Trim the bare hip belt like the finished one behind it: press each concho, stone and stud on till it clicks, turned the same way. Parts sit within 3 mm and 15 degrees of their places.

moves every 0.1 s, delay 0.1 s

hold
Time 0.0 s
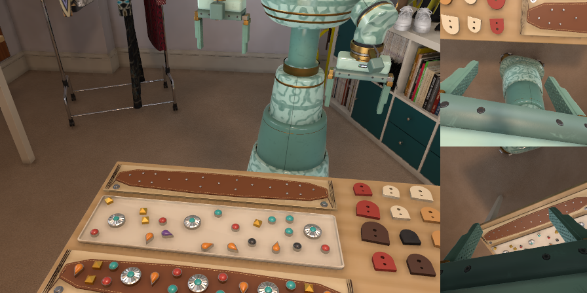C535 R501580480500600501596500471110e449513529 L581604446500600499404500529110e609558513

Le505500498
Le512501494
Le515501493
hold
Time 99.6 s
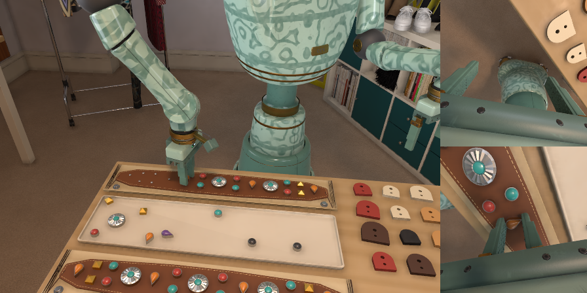C535 R478653434500600500463499407027e442535436 L637634454500600500413500450110e612590521

R499510502e506506495
hold
hold
hold
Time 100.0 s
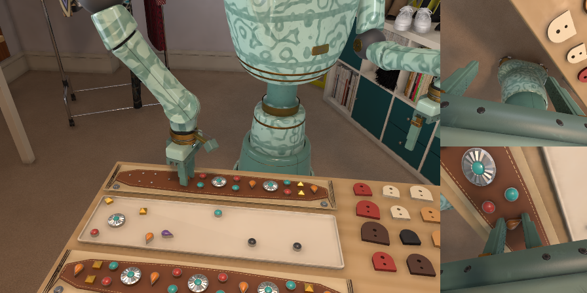C535 R478653434499600499462499407027e443535435 L637634454500600500413500450110e612590521

R499504501
R500499501
R500498501
hold
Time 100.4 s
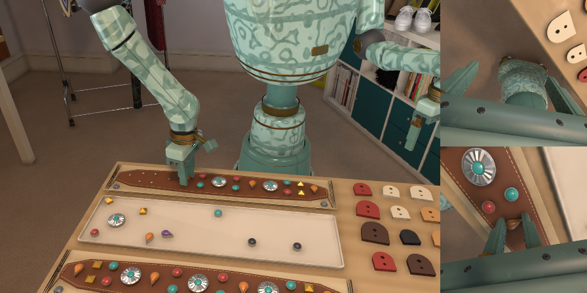C535 R478653434500600499462499407027e442535435 L637634453500600500413500450110e612590521

hold
hold
R500499501501500500510
R500500500501500500507
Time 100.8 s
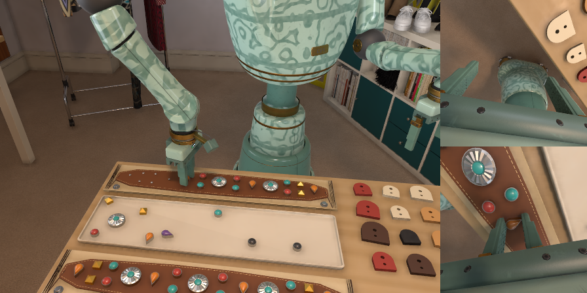C535 R478653434500600499462499407027e442535435 L637634453500600500413500450110e612590521

R500500500500499500500
R500499500
R500492500
R499485499500500500514
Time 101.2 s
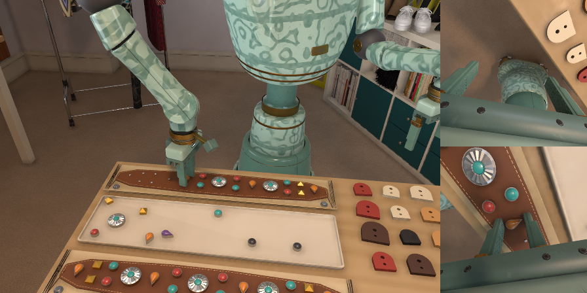C535 R478652434500600500463500407034e442535435 L637634453500600500413500450110e612590521

R494486495500501500500
R487490489
R475494478500501500500
R466496470500502500500
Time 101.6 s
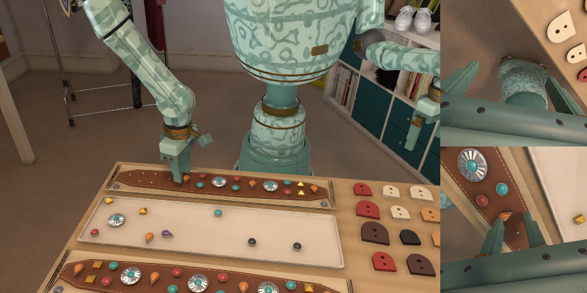C535 R474647431500600500462500408034e439530437 L637634454500600500413500450110e612590521

R462497466500502500500
R461498466500502500500
R461499466500503500500
R462500467
